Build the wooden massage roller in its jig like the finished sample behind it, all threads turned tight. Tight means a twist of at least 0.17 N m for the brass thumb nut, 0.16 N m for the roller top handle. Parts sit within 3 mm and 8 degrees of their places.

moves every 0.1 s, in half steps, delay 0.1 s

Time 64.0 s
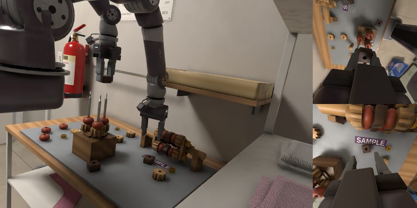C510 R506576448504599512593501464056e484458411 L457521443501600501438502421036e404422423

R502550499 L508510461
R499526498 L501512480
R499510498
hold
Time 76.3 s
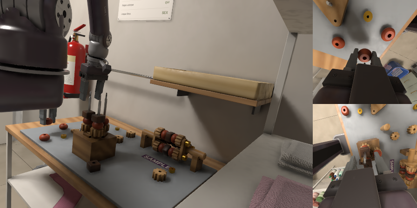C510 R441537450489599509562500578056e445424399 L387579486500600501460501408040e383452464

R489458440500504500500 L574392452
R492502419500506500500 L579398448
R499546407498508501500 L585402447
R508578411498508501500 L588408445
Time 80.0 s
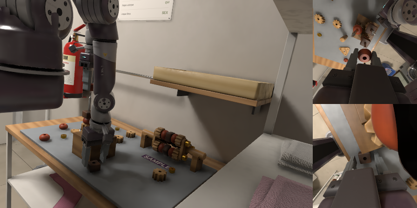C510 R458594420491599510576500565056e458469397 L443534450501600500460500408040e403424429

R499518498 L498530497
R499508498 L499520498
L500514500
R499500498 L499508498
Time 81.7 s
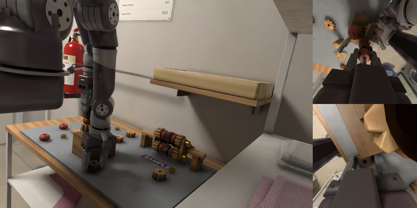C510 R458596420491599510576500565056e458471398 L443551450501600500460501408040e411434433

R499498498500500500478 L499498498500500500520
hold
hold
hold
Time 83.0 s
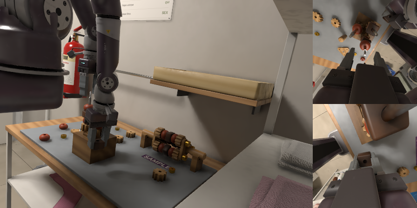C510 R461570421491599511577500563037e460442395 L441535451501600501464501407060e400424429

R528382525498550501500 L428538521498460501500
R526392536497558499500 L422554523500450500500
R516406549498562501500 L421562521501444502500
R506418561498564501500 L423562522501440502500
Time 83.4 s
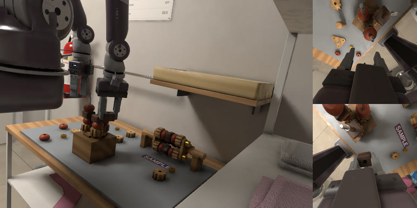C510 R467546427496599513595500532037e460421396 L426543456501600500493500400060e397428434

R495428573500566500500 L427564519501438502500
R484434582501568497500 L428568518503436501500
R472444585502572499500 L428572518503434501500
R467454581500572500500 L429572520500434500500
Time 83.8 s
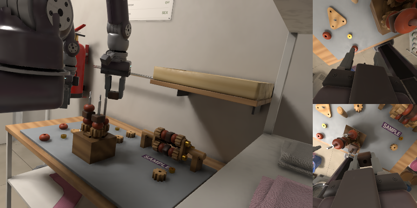C510 R465531443503599513599499485037e453417396 L412557461501600500537500407060e396436444

R467466570501566502500 L431574519500440500500
R470476556501556502500e487506513 L433576518501446502500e470568541
R478484536503540501500e489506512 L445570515503456501500e467568522
R485490522502526499500e491504508 L456560510503468501500e468562509
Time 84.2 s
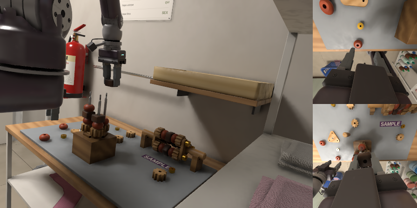C510 R459525457508599511583500444037e448419400 L398573465500600500572500430060e390449453

R494494509e493504507 L473542506503480501500e477546501
R497498499500504500500 L485528503502488499500e488530500
R501498497e499502498 L494514499e493516497
Re501500502 L499504498500498500500e498506497
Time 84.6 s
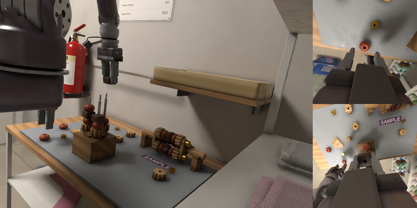C510 R457524459509599511578500438037e448420401 L393582467501600501581500441060e387457454

hold
hold
hold
hold
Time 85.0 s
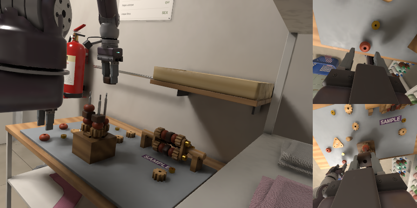C510 R457524459509599511578500438037e448420401 L393582467500600500581500441060e387457454

hold
R501498494
hold
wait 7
R497504492 L501508497
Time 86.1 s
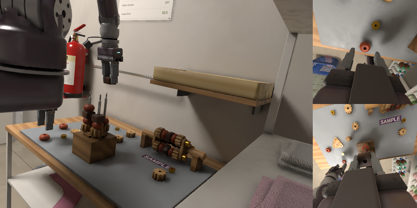C510 R457524459509599511578500438037e448420401 L393582467500600501581500441060e387457454

R494514487 L501520497
R491530487501500502500 L501534497
R493542490 L499540498
R496548493 L499542498
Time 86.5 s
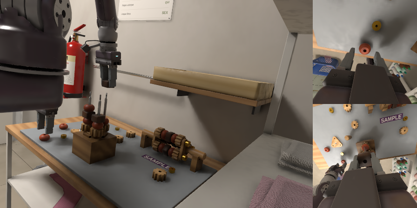C510 R456530457508599511578500438037e447421403 L393589467500600500581500441060e388463456

R499548496 L501538497
R499538496 L501528497
R499530496 L501518497
R499520496 L501508497
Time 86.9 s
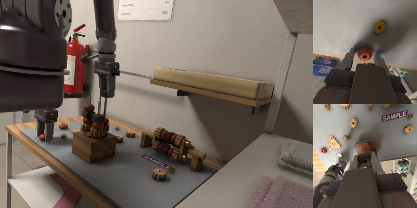C510 R456539457508599511578500438037e448426407 L393595467500600500581500441060e388469457

R501512497
R501506497
hold
hold
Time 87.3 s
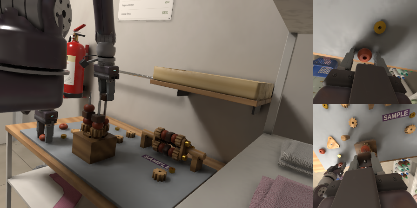C510 R456541457508599511578500438037e448427409 L393596467500600501581500441060e388470457

hold
R501506497 Le507498514
R501516497
R501532497 Le505500511
R499544498
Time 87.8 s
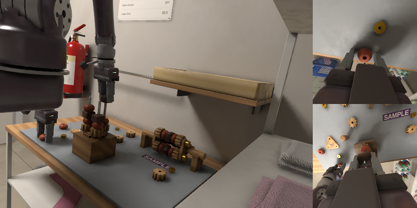C510 R456545457508599511578500438037e448429411 L393596467500600501581500441060e389470458

R499548498 Le503500508
R501542497
R501530497
R499518496 Le503500508
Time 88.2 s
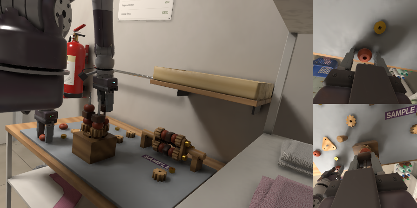C510 R456554457508599511578500438037e449435415 L393596467500600501581500441060e389470457

R499508496
Le504500509
R501498497
Le503500508
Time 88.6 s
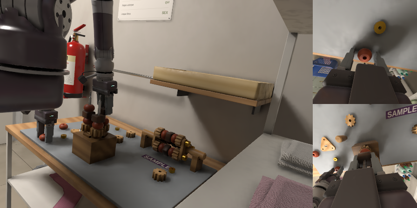C510 R456555457508599511578500438037e449436416 L393596467500600501581500441060e389470458

hold
hold
R501498497500500500528 L499500498500500500478
hold
L501498497
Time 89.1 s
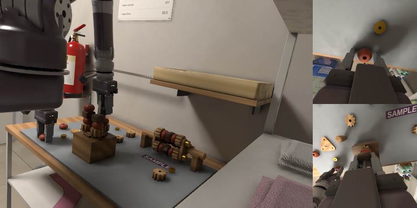C510 R456555457508599511578500438051e449436416 L393596467500600500581500441041e389470458

hold
R501496497 L501496497e503496505
R501484497e500498500 L499484498502500499496e505486511
R501466497e500478481 L501468497e504468507
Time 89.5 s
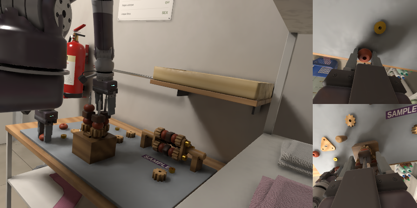C510 R456554457508599511578500438065e449435416 L393595467500600501581500441041e389468459

R499434496e498484482 L505438497e501440494
R502406492e496472476 L511410495e505414489
R508396483500500500500e500438438 L523386495498502501500e519390497
R519404466498500501500e507442431 L539376494e527382487
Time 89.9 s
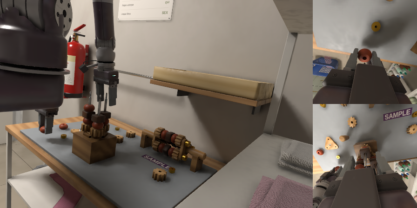C510 R456540457508599511578500438065e448424406 L394581467501600502581500441041e391452458

R540430438495500503500e519448430 L555376493498502501500e538382482
R559456408493500504500e531452434 L568380491
R571488389493500504500 L581390488498502501500
R574508380493500504500 L589396487
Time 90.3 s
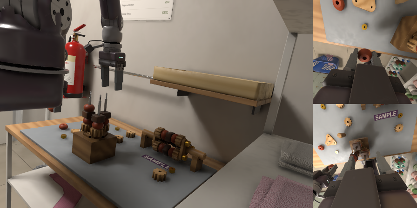C510 R465527443506599508578501438065e453415392 L406556465500600501580500440041e397429449

R574522380492500505500 L597402487499502498500
R573530382492502505500 L603410490499502498500
R570538387492502503500 L610418490
R567540394492500503500e531506485 L614424487499502498500e533476474
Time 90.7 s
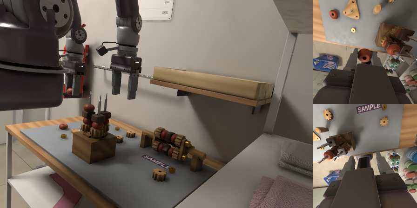C510 R481532419501600504578502437065e464414385 L426537463500600501579500439041e399420437

R557536408 L615434486
R546530424496500501500 L614446487499502498500
R530522447 L599460487
R517514467497500499500 L582474489
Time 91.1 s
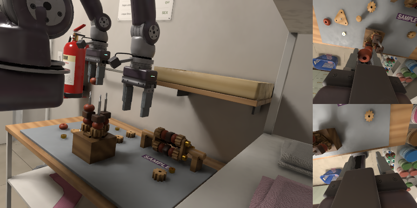C510 R492539401500600501578501438065e473417381 L449524460500600501579500438041e407419433

R506506484 L553492494
R501500494 L531502496
L511504498
hold
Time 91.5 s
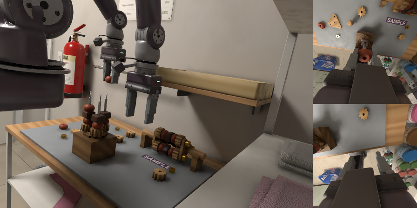C510 R494541399500600500578501438065e474418380 L460523459501600500578499438041e412421433

hold
hold
hold
L497500499
R497498502 L496500501
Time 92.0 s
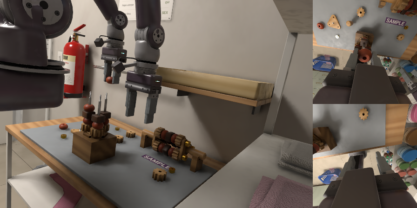C510 R494541399500600500578500438065e474418380 L460523459501600500578499438041e412421434

hold
hold
hold
hold
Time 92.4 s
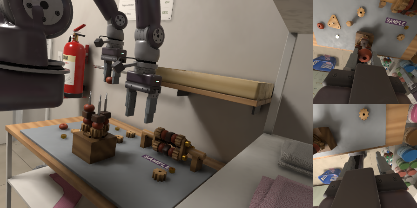C510 R494541399500600500578500438065e474418380 L460523459501600500578499438041e412421434

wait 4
L493502493
L488510486
L486526483
L487542484
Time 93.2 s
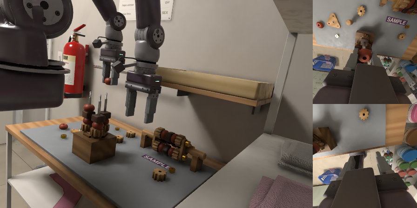C510 R494541399500600500578500438065e474418380 L458526457501600500578499438041e412422433

L489550490500502500500
L495548496
L497540499500500500500
L497532499
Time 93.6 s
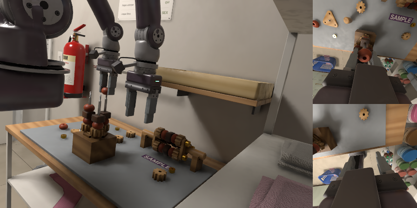C510 R494541399500600500578500438065e474418380 L457536456501600500578500438041e416426435

L497522499
L497514499
hold
L497502499
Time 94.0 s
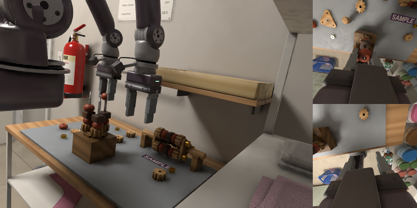C510 R494541399500600500578500438065e474418380 L457540456501600500578500438041e418428436

hold
hold
L497510499
L496524498
L499540498
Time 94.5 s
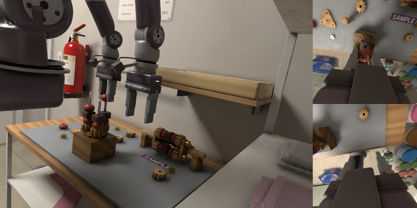C510 R494541399500600500578500438065e474418380 L457542456501600500578500438041e419430436

L499548498
L499542498
L497528499
L497512499
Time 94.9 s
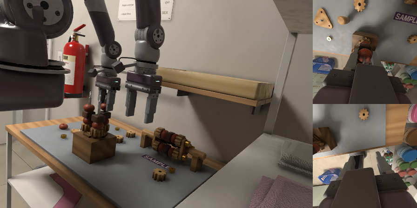C510 R494541399500600500578500438065e474418380 L457551456500600500578500438041e423436438

hold
hold
L497498499500500500524
hold
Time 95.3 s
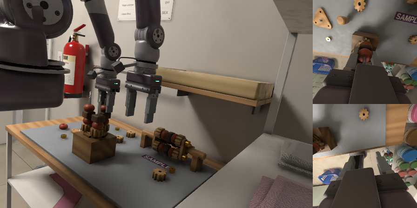C510 R494541399500600500578500438065e474418380 L457552456501600500578500438055e423436438

hold
hold
L497494499
L497482499
L499466498
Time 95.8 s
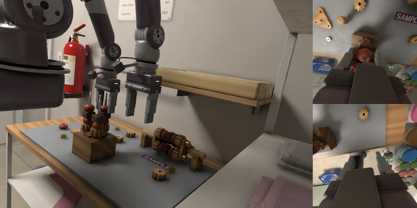C510 R494541399500600500578500438065e474418380 L457551456501600500578500438065e422435438

L499444498
L498426501
L501430509502500499500
L506450520
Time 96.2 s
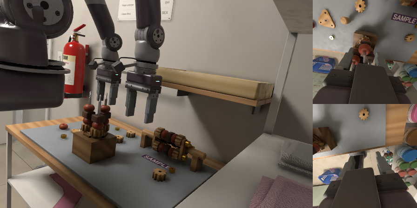C510 R494541399500600500578500438065e474418380 L457539456501600501578499438065e417427435

L515486545503502498500
L528516572507502496500
R498500501 L537546593512502492500
L542564604514504488500
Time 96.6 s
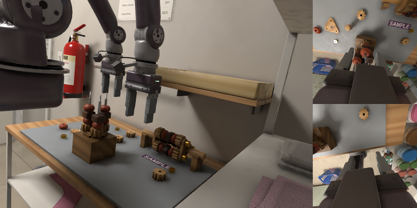C510 R494541399500600500578500438065e474418381 L462537467503600504578500437065e419433442

L540576605516504487500
L540580605517504486500
L540584601518504483500
L540586598518506483500
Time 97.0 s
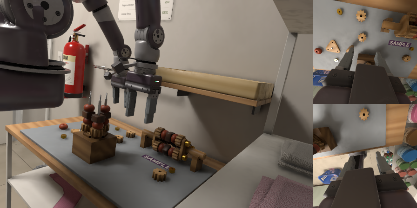C510 R494541399500600500578500438065e474418380 L471553489512598513576500435065e425451453

L537586593517504486500
L535584587516504487500
L527576571512504490500
L521564553509502492500
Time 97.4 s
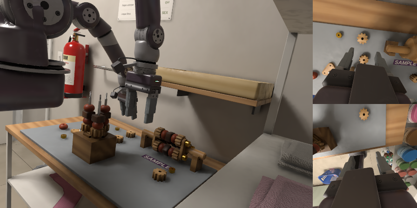C510 R494541399500600500578500438065e474418380 L479571508520595522574500432065e427473462

L512546533507500493500
L505528516
L502512506
hold
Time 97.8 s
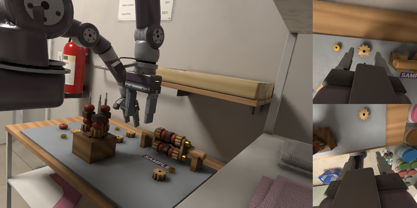C510 R493541399500600500578500438065e474418380 L482580514523594525573500432065e427483463

hold
hold
hold
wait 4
L499508498
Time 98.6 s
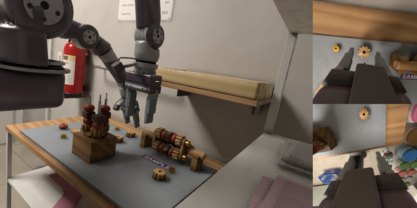C510 R493541399500600500578500438065e474418380 L482580514524594526573500432065e427483463

L499520498
L497534499
L497542499
L496544498
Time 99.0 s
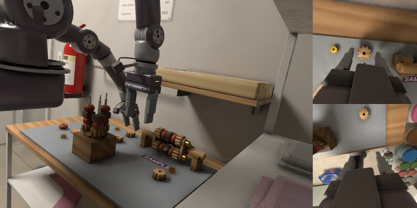C510 R493541399500600500578500438065e474418380 L482587514524594526573500432065e427490463

L499538498
L499528498
L499520498
hold
